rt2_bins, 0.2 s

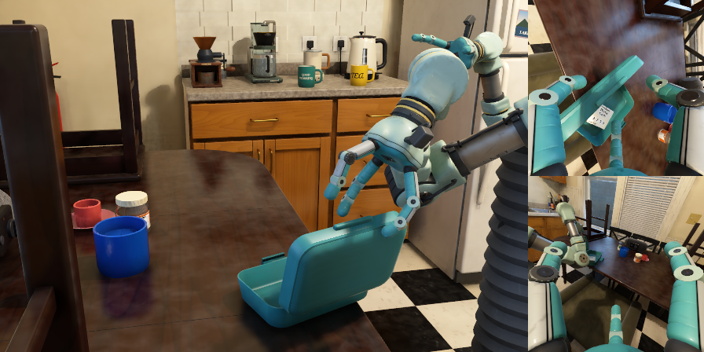R 417 -94 360, 28 96 -7, 90 -29 -34, 142, tips 0 -82 147, 71 41 147, -71 41 147. L 326 578 196, 25 59 -77, 33 69 64, 96, tips 0 56 147, 48 -28 147, -49 -28 147. Camera 55 1215 464, 54 -79 -30, -83 -56 0

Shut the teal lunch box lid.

0 128 128 128 128 128 128 0 128 128 128 128 128 128 128 128 128 139 130 117 140 131 128 83 128 128 128 128 128 128 128 128 128
